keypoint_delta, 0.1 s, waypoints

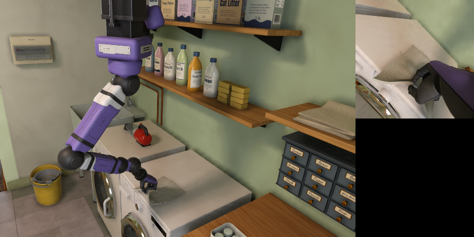R -124 903 1183, -6 100 -6, 72 9 68, 0, tips 20 44 120, 25 55 120, 6 37 87, -8 31 78, -18 32 71. Base. Camera 937, 2 37 93, 100 -5 0

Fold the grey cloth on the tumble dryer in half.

R538505535448476452446488450t501515493i495485493m500500500r500500500l500501500 B500500500
